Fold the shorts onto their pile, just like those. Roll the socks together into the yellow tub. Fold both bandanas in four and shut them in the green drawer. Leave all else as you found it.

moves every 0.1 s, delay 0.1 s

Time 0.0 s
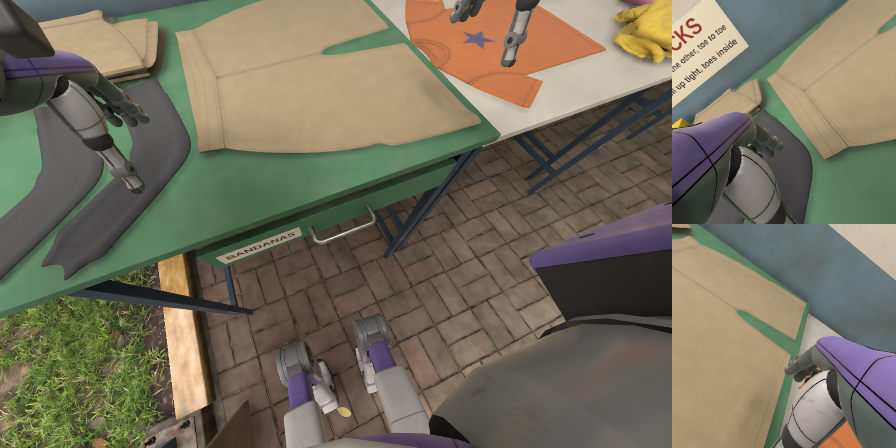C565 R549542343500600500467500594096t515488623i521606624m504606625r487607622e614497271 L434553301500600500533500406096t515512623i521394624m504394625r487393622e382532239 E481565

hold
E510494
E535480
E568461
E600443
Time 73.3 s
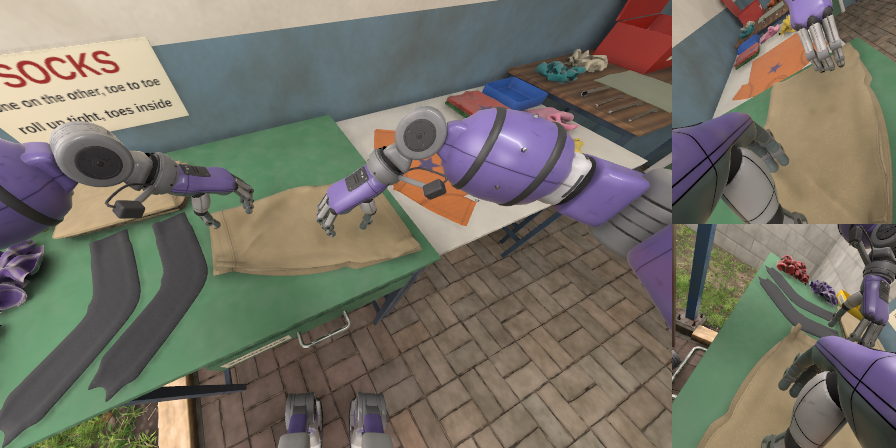C555 R502595314500600500402500481052t515514624i521580625m504581625r488581622e590550285 L440594322499600499420499440055t515488624i521419625m504418625r488417622e376539251 E500555

R462500497500494500500 L462498506500510500500t500499500r500501500
R462500498500494500500 L462499507500510500500i500501500
R462500498500493500500 L462499507500510500500i501500500r500501500
R462500498500493501500 L462499507500510500500i500501500m500501500
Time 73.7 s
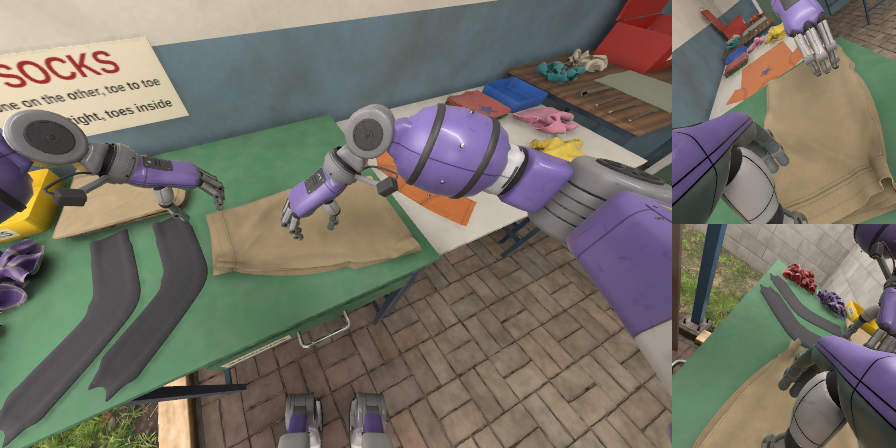C555 R485596313501600500404500471052t515514624i521580625m504581625r488581622e576552293 L423593325500600500412500452054t515487624i521419625m504419625r488418622e375537248 E500555

R465500498500495501500 L465499506500509500500
R479500498500497500500 L480499504
R493500499 L494499501
L500499500
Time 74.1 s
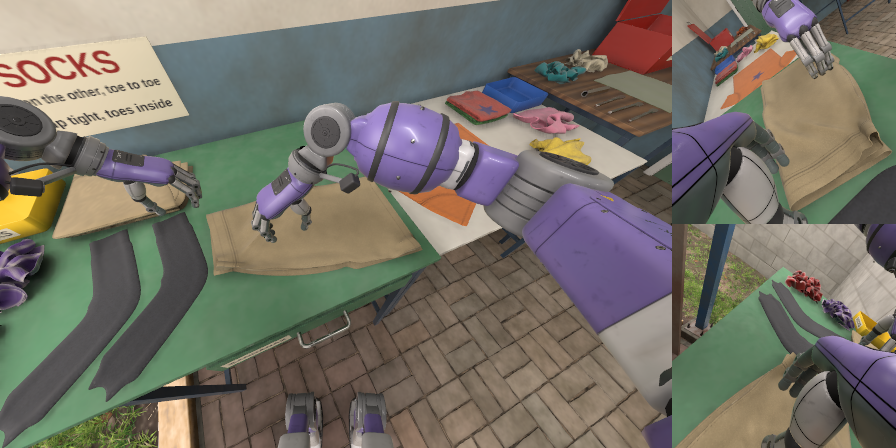C555 R473596312500600499406500465052t515514624i521580625m504581625r488581622e563553297 L412593327501600500408500462053t515487624i521420625m504420625r488419622e376538249 E500555

hold
R497501500 L501502501
R477505498e480499504 L506509505e502501506
R456511497e461501505 L512516509
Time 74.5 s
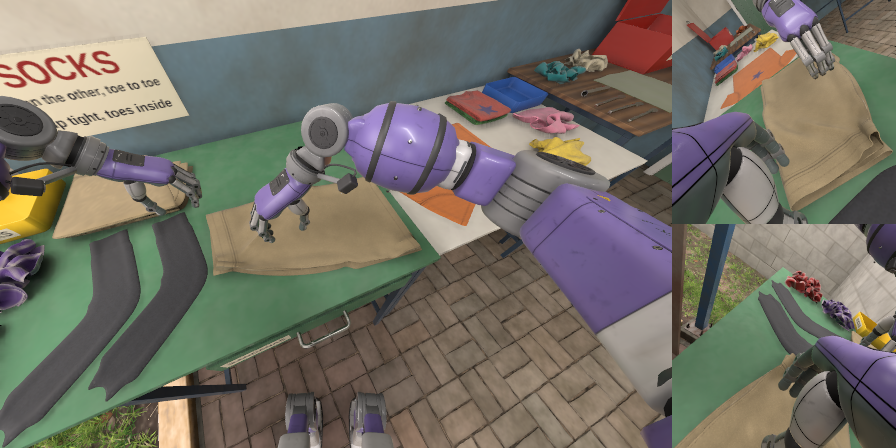C555 R471596313500600500406500465052t515514624i521580625m504581625r488581622e562553298 L412594327500600500408500461053t515487624i521420625m504420625r488419622e375538249 E500555

R448513496e452503503 L513519510
R451513496501499500500e454504500 L512519509
R456512496e457501498 L512517508
R461512496e461495498 L512516507
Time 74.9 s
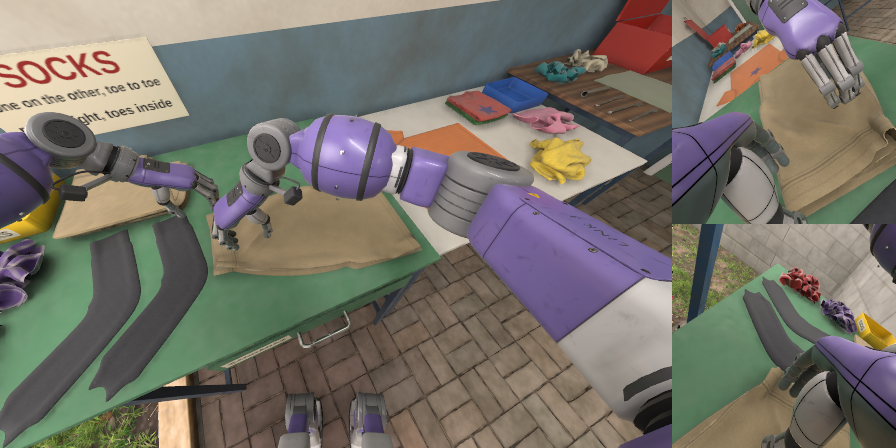C555 R450602311500600499407500464052t515514624i521580625m504581625r488581622e543554299 L417602331500600499408500461053t515487624i521420625m504420625r488419622e378541254 E500555

R467511498e468495496 L509514506
R473512498e472501494 L507514505
R481512499e479504493 L504513504
R488512499e486505494 L503513502
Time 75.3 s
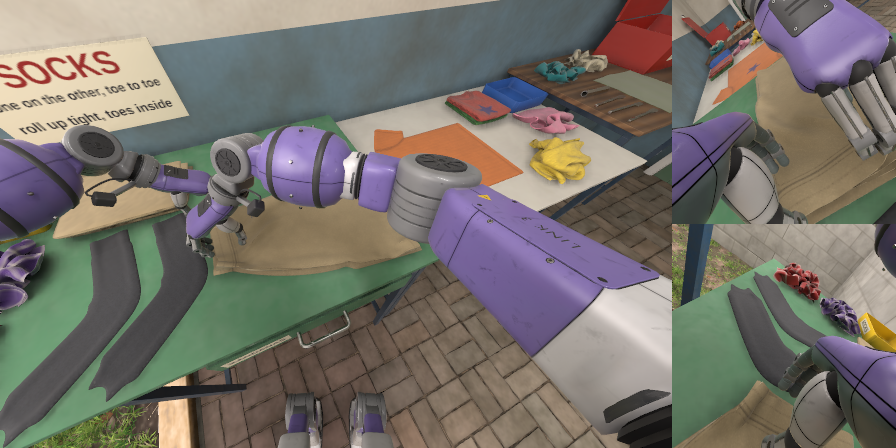C555 R436607310501600500407500464052t515514624i521580625m504581625r488581622e527553297 L421608334500600499408500461053t515487624i521420625m504420625r488419622e380545258 E500555

R494512499500499501500e492505496 L502512501
R497513499 L501511500
R499512500 L500510500
R500512500 L500509500
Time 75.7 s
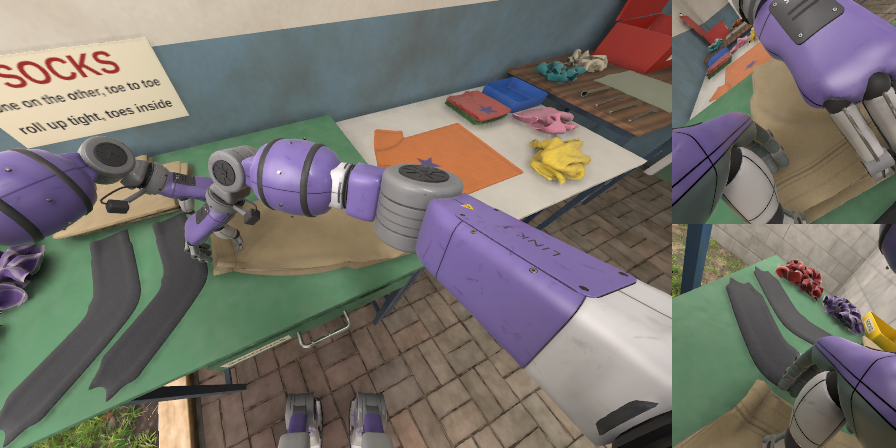C555 R433612309500600500407500463052t515514624i521580625m504581625r488581622e523555295 L422613334500600499408500461053t515487624i521420625m504420625r488419622e382547259 E500555

R500511500 L500508500
R499508500 L500507500
R500506500 L500506500
R500505500 L499505500
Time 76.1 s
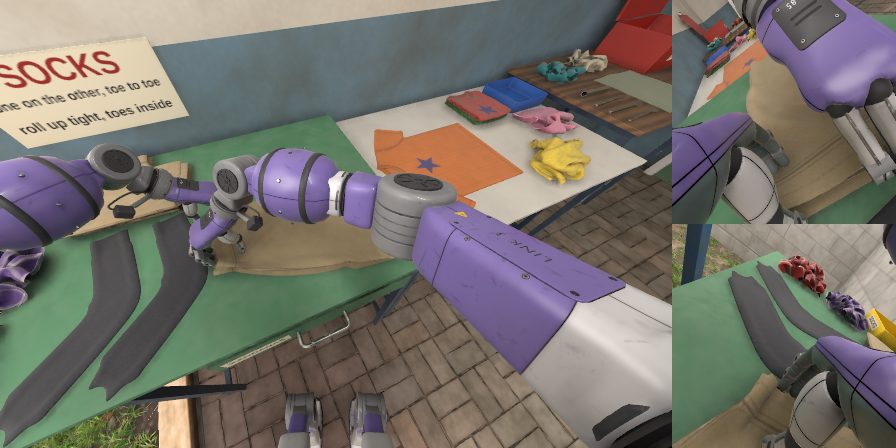C555 R433617309500600500407500463052t515514624i521580625m504581625r488581622e522557294 L422617335500600500408500461053t515487624i521420625m504420625r488419622e382549260 E500555

R500504500
R500503500 L500504500m500499500
hold
Rt500504500i500498500m500499500r500495500 L499504500t500499500i500501500m500500501r500504500
R500503500500500500500t501512499i500493499m500497499r500494500 L499504499t500493499i500504499m500502500r500507500
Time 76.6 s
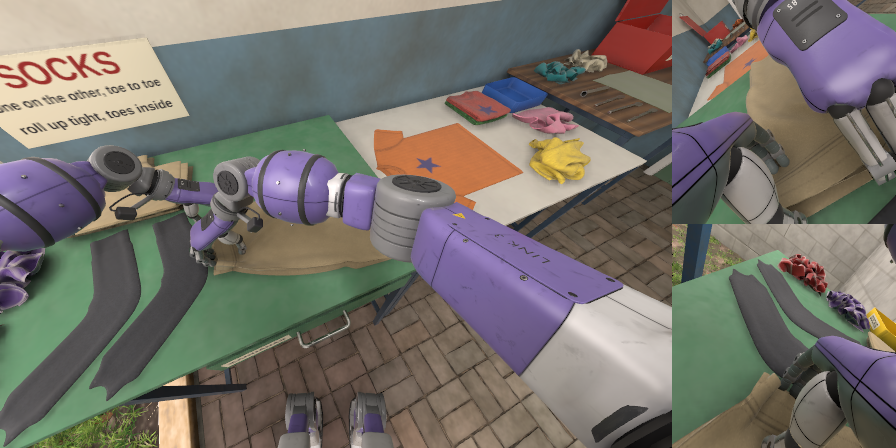C555 R433617310500600500407500463052t515513624i521580625m504581625r488581622e521558293 L422617335501600500408501461052t515487624i521420625m504420625r488419622e382549260 E500555

Rt502521497i500489499m500494499 Lt500498500i500502500r500502500
Rt502522496i500489498m500494499r500497500 Lt500494500i500504500m500502500r499504500
Rt501516497i500492499m500494499r500496500 Lt500499501i500502501m500502501r499500500
Rt501506500m500495500r500494500 Lt500495499i500503500m500501500r500503500
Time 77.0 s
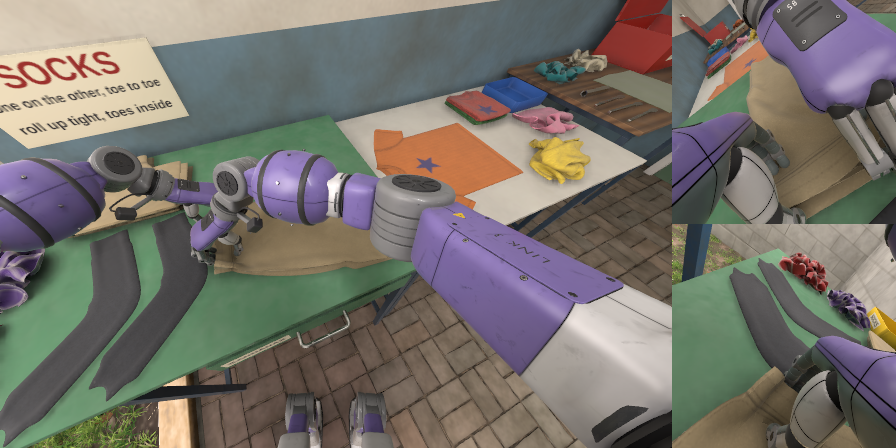C555 R433618310500600500407501463030t515528622i521570624m504575624r488575622e521558293 L422617335501600500408501461046t515483624i521422625m504422625r488424622e382549260 E500555

Rt500500501i500499501r500494500 Lt501485497i500509498m500505499r500504500
Rt500499501m500498501r500495500 Lt501480496i500512498m500506499
Rt500498501r500496500 Lt501484496i500511498m500506499r500504500
Rt500497501i500502500r500499500 Lt500492498i500508499m500505500r500505500
